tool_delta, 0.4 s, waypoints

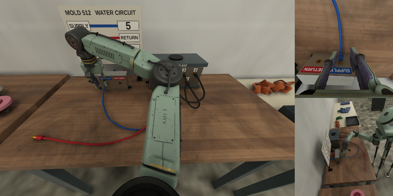R -264 326 514, -2 97 23, -100 0 -9, 36. Base. Head -2 40. Camera 417, 0 64 76, 100 0 0

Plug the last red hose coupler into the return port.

R587566452488500447500 B500500500
